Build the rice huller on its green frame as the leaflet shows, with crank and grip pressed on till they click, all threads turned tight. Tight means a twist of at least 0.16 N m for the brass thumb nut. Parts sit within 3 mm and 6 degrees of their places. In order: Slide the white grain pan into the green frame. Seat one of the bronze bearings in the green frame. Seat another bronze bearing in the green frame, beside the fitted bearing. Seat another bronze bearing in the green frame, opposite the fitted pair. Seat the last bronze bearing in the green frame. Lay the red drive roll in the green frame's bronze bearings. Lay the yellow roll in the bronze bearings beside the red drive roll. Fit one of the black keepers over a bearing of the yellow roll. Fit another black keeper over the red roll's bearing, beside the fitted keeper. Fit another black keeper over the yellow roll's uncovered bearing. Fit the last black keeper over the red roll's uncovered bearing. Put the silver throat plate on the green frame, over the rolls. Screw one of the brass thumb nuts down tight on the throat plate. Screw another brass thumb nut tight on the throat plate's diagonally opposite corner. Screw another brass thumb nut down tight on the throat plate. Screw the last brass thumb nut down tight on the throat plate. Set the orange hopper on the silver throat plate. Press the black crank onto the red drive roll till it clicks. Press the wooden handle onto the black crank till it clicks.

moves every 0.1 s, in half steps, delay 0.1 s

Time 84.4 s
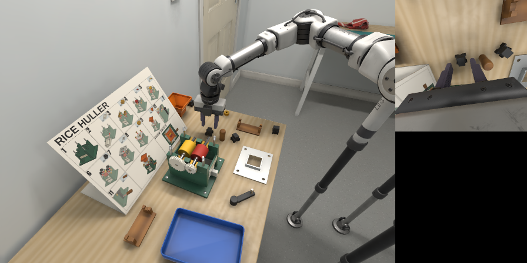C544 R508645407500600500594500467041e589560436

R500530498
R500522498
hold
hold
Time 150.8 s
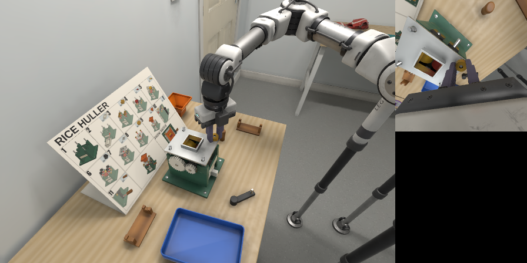C544 R510618364501600499598499518023e572548428

R502500502505620497500
R502500502505620497500e495488495
R502500502505618497500
R502500502504618499500
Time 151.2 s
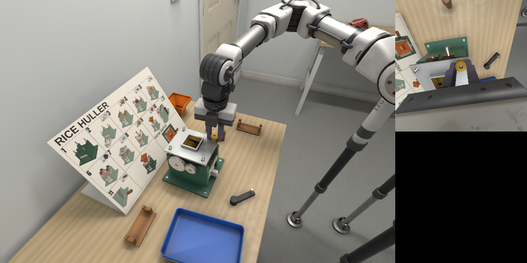C544 R510618364501600500585499447023e572545427

R502500500504618499500
R502500500502620498500
R502500500502620498500
R502500500504618499500
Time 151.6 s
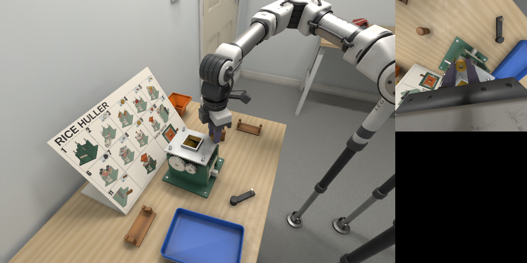C544 R510618364501600499505499400023e572542426

R502500500505618497500
R502500500505618497500e497484495
R502500500504618499500
R502500500504618499500
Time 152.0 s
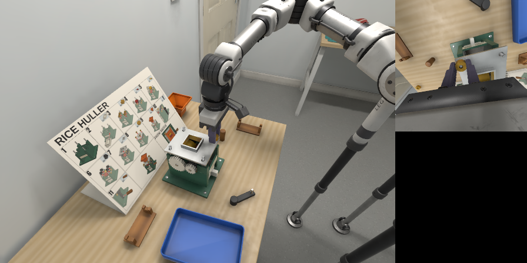C544 R510618364501600500429501429023e572538425

R502498500505620497500
R502498500503620496500
R502498500503618496500
R502498500503610496510
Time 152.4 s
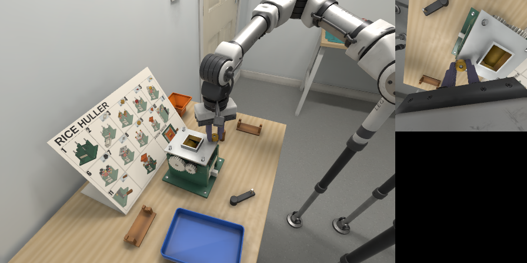C544 R510618365501600499400501496023e572533424

R500498500503572496509
R500498500503530496500
hold
hold
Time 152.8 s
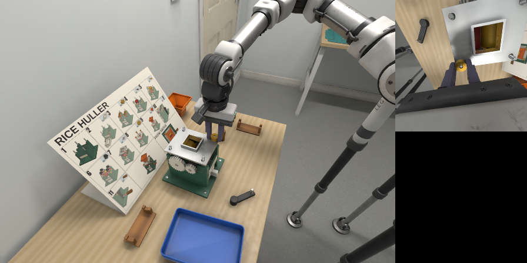C544 R510618365502600500407502538032e571531422

hold
R500502500500490500500e501510504
R502500500498450500500
R502500500498406500500
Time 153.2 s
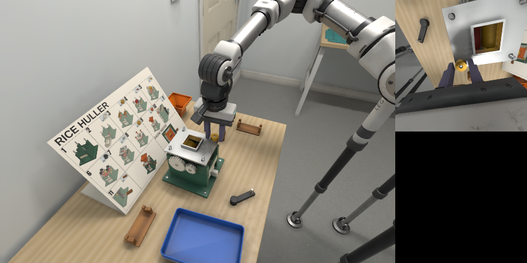C544 R510618365502600500403502525032e571533423

R500500500498380502500
R500502500498374502500
R500500500498374500500
R500500500496374499500
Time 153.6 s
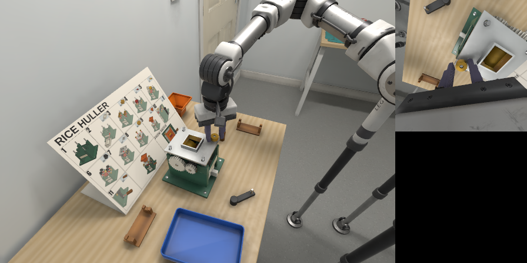C544 R510618365502600500413502451032e571537425

R500500500496374499500
R500500500498374502500
R500500500498374502500
R500500500498374500500
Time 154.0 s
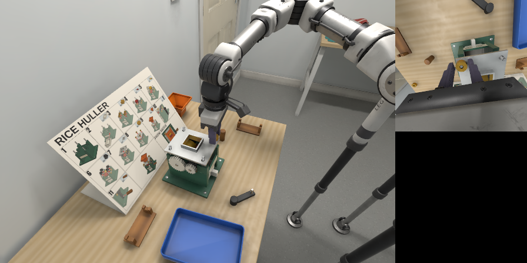C544 R510618365502600500495500400032e572541426

R498500500498374500500
R500500500496374499500e501526506
R500500500496374499500
R500500500498382502500
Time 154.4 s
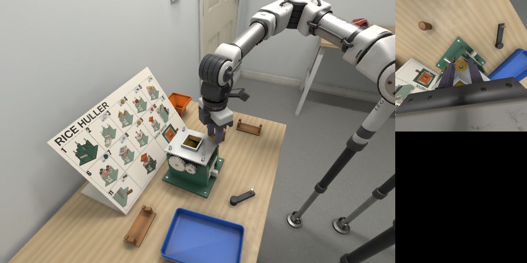C544 R510618364503600500567498426032e571545427

R500500500498424502500
R500500500500470500500
hold
R500500500500500500500
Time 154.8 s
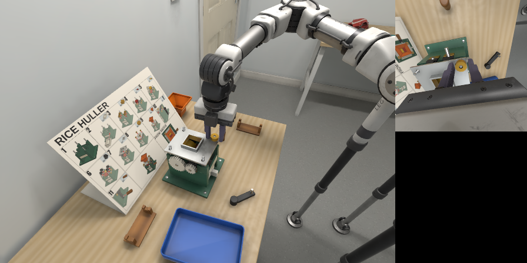C544 R510618364502600501593498463032e571546427

hold
R500500500500500500468
hold
hold
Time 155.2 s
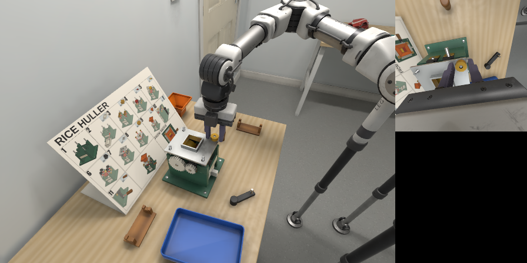C544 R510618364502600500593498463032e571546427

hold
hold
hold
R500500500500508500500
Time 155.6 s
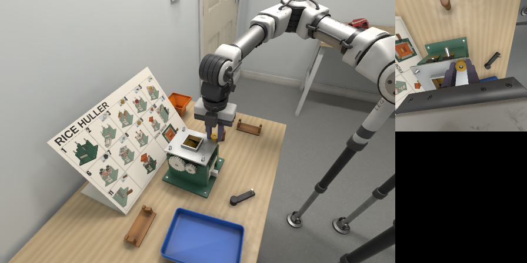C544 R510618364502600500593498463023e571546427

R500500500500540500500
R500500500500578500500
R500500500502598500500
R500500500502602498500
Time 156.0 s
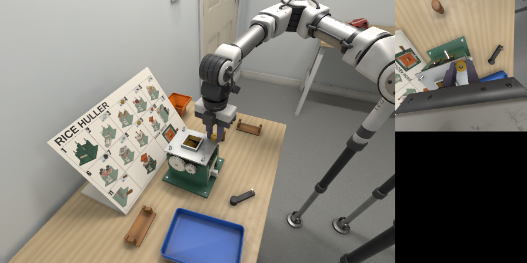C544 R510618364502600500573498432023e572545427

R500500500502602498500
R500500500504602499500
R500500500504602499500
R500500500504602499500
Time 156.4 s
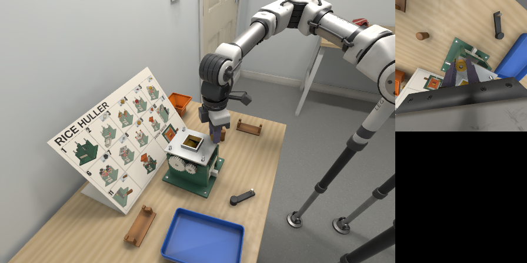C544 R510618364502600500510499400023e572542426

R500500500504602499500e497488495
R500500500504602499500
R500500500504602499500
R500500500504602499500
